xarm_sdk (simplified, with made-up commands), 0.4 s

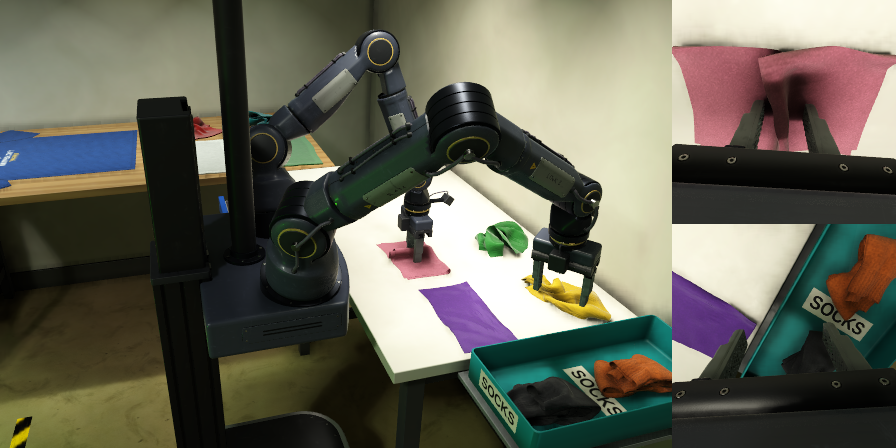R 541 -305 952, 14 10 -98, 57 -82 0, 79. L 428 132 817, 0 0 -100, -3 -100 0, 40. Base. Camera -147 -1109 1568, 25 86 -44, 96 -28 1
right.set_servo_cartesian([540.8, -305.4, 951.8, 179.8, -10.0, 35.1])
right.set_gripper_position(613)
left.set_servo_cartesian([428.3, 131.8, 817.3, 179.8, -0.2, -1.9])
left.set_gripper_position(311)
base.move(0.0, 0.0, 0.0)

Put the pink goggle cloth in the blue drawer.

right.set_servo_cartesian([540.8, -305.6, 951.7, 179.7, -10.0, 35.1])
left.set_servo_cartesian([425.8, 127.8, 812.8, 179.8, -0.3, -1.9])
left.set_gripper_position(273)
base.move(0.0, -0.2, 0.0)
